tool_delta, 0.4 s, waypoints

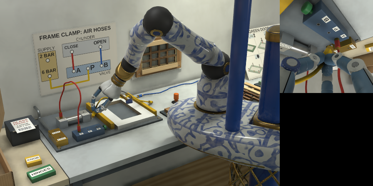R -197 656 1408, -60 80 1, -48 -35 -80, 0, tips 0 -11 146, 4 1 145, -8 6 147. Base. Camera 1587, -1 38 92, 100 2 0

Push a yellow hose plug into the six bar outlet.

R512580533522503473499t500508496i492497495m510492493
